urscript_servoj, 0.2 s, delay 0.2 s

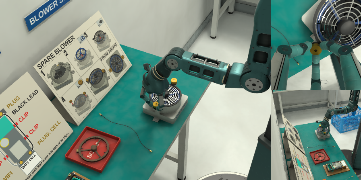R joints -31 -8 105 11 -57 163, 343 181 91, 1 0 -100, -70 -71 -1, 21, tips 0 -19 152, 16 9 153, -16 9 152. Torso joints 837. Camera -400 712 1076, 61 -36 -70, -57 -82 -7
servoj([-0.5470, -0.1469, 1.8242, 0.1887, -0.9968, 2.8456])
rq_move(219)
set_thumb([0.000, -0.019, 0.152])
set_index([0.016, 0.009, 0.153])
set_middle([-0.016, 0.009, 0.152])
set_torso([0.837])

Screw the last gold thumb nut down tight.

servoj([-0.5636, -0.1508, 1.8270, 0.1386, -0.9823, 2.9214])
rq_move(216)
set_thumb([0.000, -0.020, 0.152])
set_index([0.017, 0.010, 0.153])
set_middle([-0.017, 0.010, 0.152])
